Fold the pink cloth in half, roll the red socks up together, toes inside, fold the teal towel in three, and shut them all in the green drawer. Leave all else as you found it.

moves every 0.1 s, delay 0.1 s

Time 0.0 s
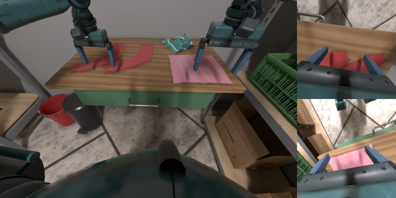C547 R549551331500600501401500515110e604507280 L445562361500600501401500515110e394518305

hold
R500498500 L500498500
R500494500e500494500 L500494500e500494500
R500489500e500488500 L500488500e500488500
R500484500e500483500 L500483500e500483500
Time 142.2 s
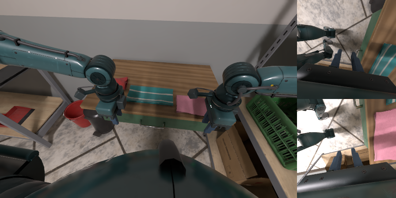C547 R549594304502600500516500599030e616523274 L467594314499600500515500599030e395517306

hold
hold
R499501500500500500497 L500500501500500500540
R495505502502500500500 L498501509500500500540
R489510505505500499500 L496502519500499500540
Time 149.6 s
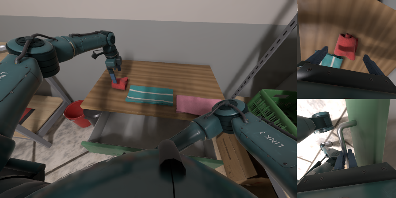C547 R494649282503598518514482597012e558570300 L449601395501600507504493600110e423535321

hold
hold
hold
hold
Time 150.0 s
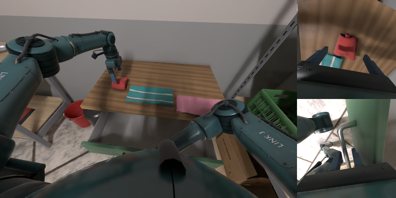C547 R494649282503598518514482597041e558570300 L449601395501600507504493600110e423535321

hold
R500499500 L500502501
R498495499500501501500 L500507502
R497489497 L501514503
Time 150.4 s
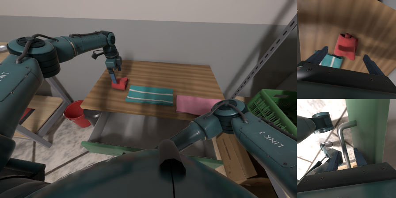C547 R494648282503598518514482597044e558570300 L449602396501600507504493600110e424536322

R498481496 L501523505500501500500
R499474496499500500500 L501530505
R500469497 L501531505
R500466498 L501527503
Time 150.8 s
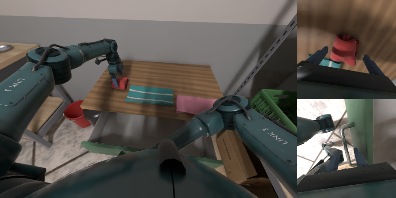C547 R493637280502598517515482597044e558565301 L450613398501600507505493600110e430544322

R500465499 L501522502
R500469500 L500517501
R500477500 L500512500
R500486500 L500507500
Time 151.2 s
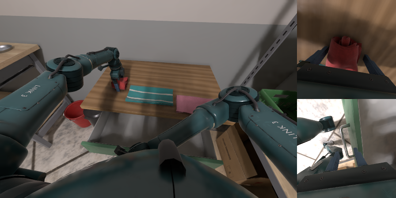C547 R493624280502598518515482597044e559559303 L450621398501600507505493600110e435550322

L500503501
hold
hold
hold
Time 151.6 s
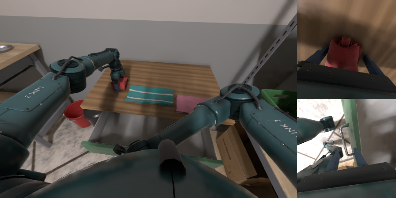C547 R493623280503598518514482597044e559558304 L450621398501600506505494600110e437550322

R500500500 L500503501501500500460
L500503501501501500460
L500502502501500500460
L500502502501500500460
L500501502501500500490
